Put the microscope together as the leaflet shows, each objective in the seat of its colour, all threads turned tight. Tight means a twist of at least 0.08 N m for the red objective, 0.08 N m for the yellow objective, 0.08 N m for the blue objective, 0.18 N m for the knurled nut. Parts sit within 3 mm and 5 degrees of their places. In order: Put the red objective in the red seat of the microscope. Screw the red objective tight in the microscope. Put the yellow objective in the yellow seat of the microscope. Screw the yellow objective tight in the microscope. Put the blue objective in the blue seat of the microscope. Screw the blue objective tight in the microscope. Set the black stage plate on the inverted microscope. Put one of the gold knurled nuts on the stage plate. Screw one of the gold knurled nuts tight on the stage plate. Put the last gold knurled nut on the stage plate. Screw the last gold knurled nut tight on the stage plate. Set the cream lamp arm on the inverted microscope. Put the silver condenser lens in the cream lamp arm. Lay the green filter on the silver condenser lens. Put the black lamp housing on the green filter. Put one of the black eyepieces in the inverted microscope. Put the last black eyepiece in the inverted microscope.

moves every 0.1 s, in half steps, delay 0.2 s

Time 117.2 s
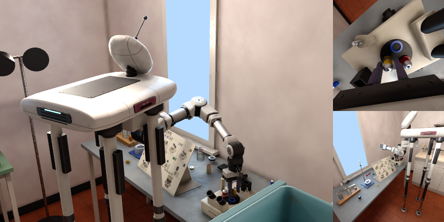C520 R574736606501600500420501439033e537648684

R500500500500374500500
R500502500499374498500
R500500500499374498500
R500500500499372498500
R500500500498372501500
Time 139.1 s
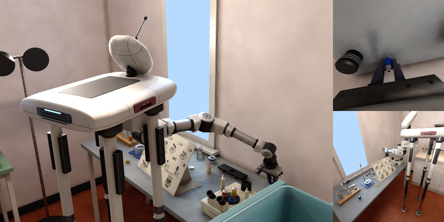C520 R637753651521596516439500579023e545667674

R477396478499524503500
R459398465497532504500
R440412448497536504500
R421434433497538504500
R408454420499540503500
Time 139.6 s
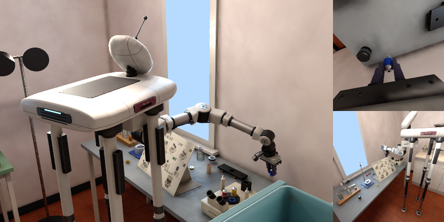C520 R629729644523597511458500591023e539652682

R397468412499540503500
R392474408499540503500
R395476409498540501500
R395478409498540501500
R394478407498540501500
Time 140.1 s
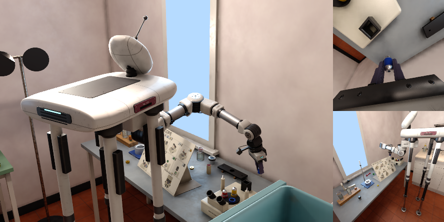C520 R607720626524597504488499599023e532642688

R392482408498540501500
R397494412497538499500
R402514418499538498500
R418532431499532498500
R440546448499526498500
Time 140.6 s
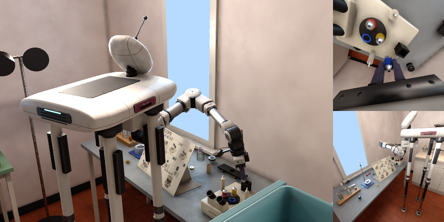C520 R579717602525597494524500597023e531638687

R465546469497516499500
R484536486500508500500
R493520495500504500500
R499508498
R500502500
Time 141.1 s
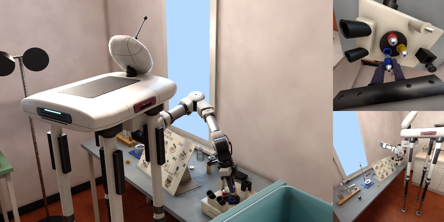C520 R570726595525596490537500593023e535642684

hold
hold
R500502500
R501506502
R501514502
R501520502
